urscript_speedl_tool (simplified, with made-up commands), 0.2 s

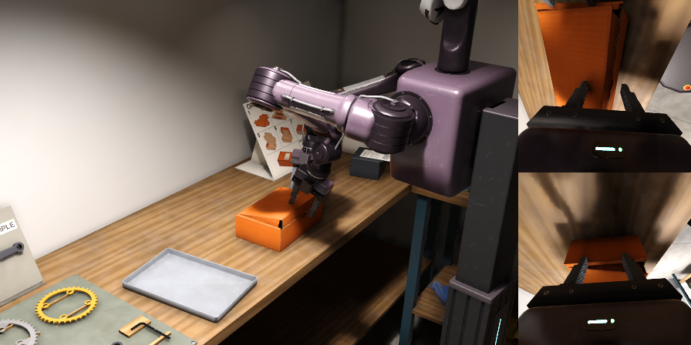R 147 835 1754, -22 92 -32, 83 0 -56, 64. L 134 821 1602, -29 94 19, 78 34 -53, 61. Base. Camera 1770, 0 41 91, 100 -1 0

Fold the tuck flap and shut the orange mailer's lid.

right: speedl(in_tool([0.000, 0.000, 0.000, 0.00, 0.00, 0.00]), a=5)
right: rq_move(104)
left: speedl(in_tool([0.002, 0.029, 0.050, 0.00, 0.00, 0.00]), a=5)
left: rq_move(116)
set_base([0.000, 0.000, 0.00])
